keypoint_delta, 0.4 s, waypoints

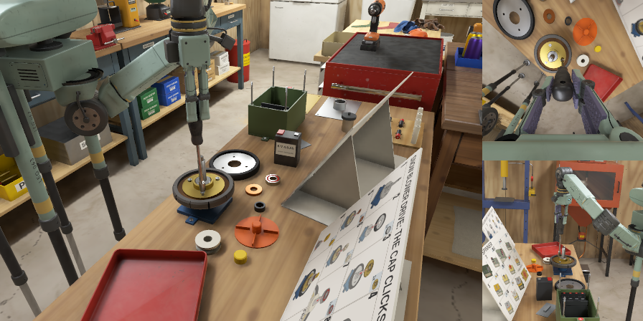R -99 281 662, -2 100 -1, 35 -1 -94, 31. Base. Camera 570, -1 53 85, 100 2 0

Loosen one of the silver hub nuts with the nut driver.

R502499497540501493457501518 B500500500
